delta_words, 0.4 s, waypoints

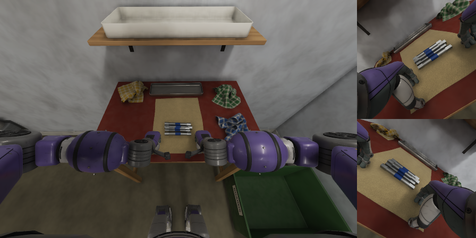R 97 552 235, 0 100 -1, 0 1 100, 44, tips 15 17 125, 21 76 125, 4 76 125, -13 77 121. L -102 552 231, 0 100 -1, 0 -1 -100, 43, tips 15 -18 124, 21 -76 125, 4 -76 125, -12 -77 122. Base. Head 0 54. Camera 567, 0 81 58, 100 0 0

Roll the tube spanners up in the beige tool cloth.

R down 1 away 4 tipaway 2 close 14t500507500i500492500m500493500r500492500 L down 1 away 4 tipaway 2 close 11t500494500i500506500m500506500r499508500 B500500500 E500500
